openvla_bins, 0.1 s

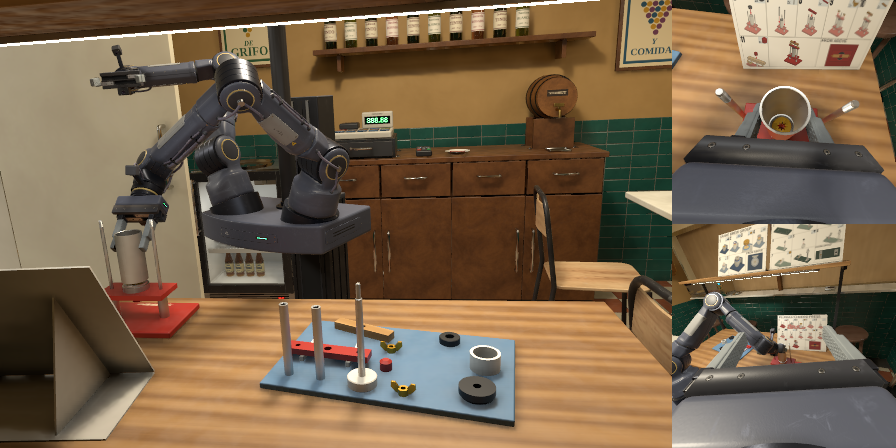R -625 -406 1438, 20 30 -93, -98 13 -17, 110. L -459 48 1127, -7 85 -52, -99 1 15, 57. Base. Camera 491, -5 -97 -25

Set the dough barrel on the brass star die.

128 128 128 128 128 128 255 128 131 129 128 128 128 110 128 128 128
